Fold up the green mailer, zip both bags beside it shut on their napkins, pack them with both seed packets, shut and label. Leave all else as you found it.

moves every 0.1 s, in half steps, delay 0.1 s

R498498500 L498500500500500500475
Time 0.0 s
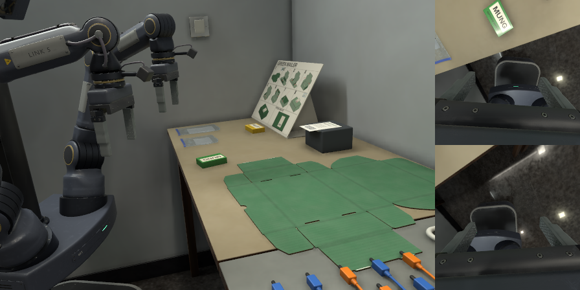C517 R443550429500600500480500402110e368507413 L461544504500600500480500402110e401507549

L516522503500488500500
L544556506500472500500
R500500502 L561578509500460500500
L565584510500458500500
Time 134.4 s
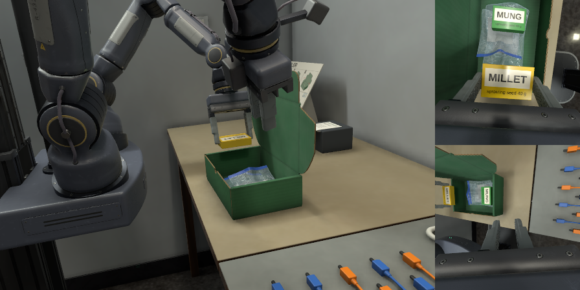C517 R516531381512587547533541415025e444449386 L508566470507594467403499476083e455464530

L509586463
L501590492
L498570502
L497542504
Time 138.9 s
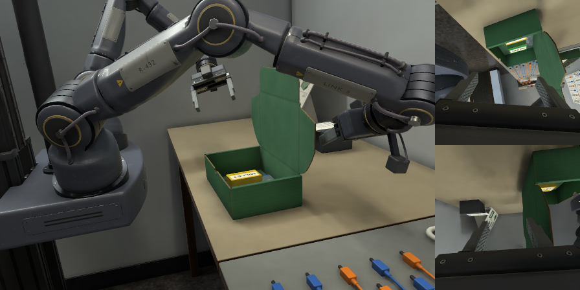C517 R559553422479550584403500476065e502493394 L496543500512558420598479500100e431456545

L571478523481468527500
L596480518492488511500
L599486490
L585492459
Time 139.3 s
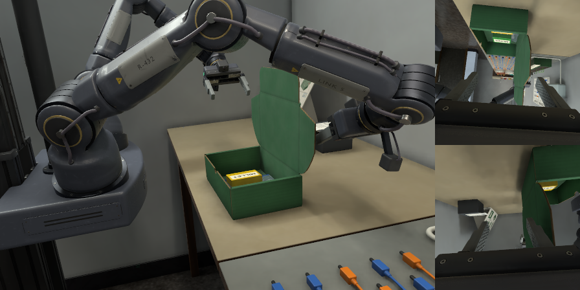C517 R558553423479550584403500476065e502492395 L511538505520550416597501524100e438460546

R496498499 L563496422
L539502399
L521510410
L510518437
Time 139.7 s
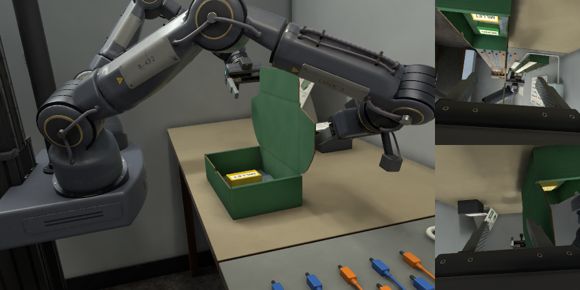C517 R558553423479550584403500476065e502491395 L526538490520550416597501524100e449464541

L508520457
L508520459
L503514472
hold
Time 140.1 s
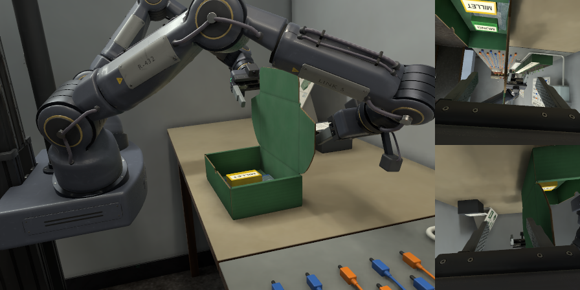C517 R558553423479550584403500476065e502491395 L529542479520550416597501524100e454466537

hold
hold
L498500500500500500460
L498500500500500500460
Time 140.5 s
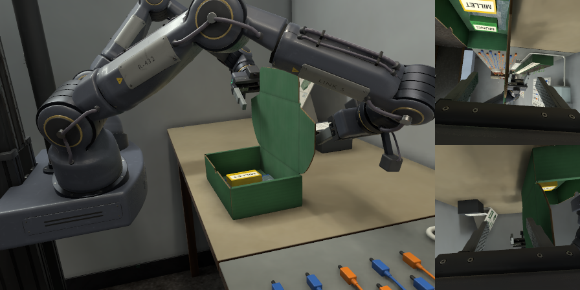C517 R558553423479550584403500476065e502492395 L529543477521550416597500524100e455466537

L498498502500500500460
L498498502500500500460
L498498502500500498460
L498498502500500498460
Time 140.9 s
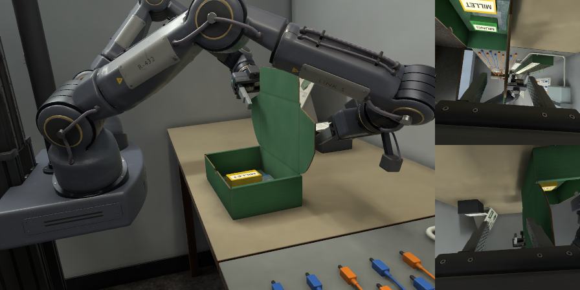C517 R558553423479550584403500476065e502492395 L529543477520550416597500524062e455466537

L498498502500500500460
L498500500500500500460
L498500500500500500469
hold
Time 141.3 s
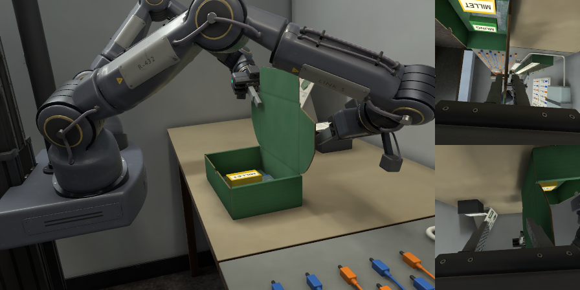C517 R558553423479550584403500476065e502492395 L529543477521550416597500524009e455466537

L498498502
L498498502
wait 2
R496498501
R477498490
R453498477
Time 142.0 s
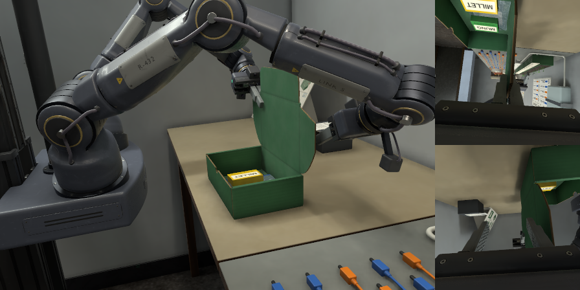C517 R558553423479550584403500476065e502491395 L529543477520550416597500524003e455466537

R438496483e476456500
R433496498
R439498523
R449498545
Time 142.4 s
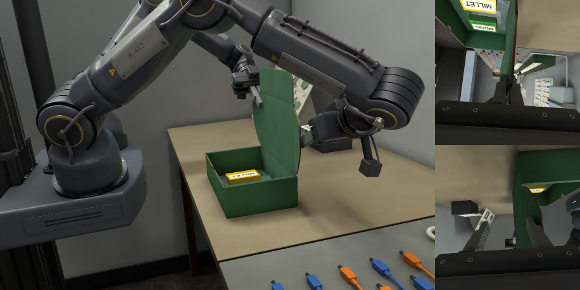C517 R547553420480550584403500477064e496482394 L529543477518550415598501522004e455466537

R466498563
R487498571
R496498552
hold
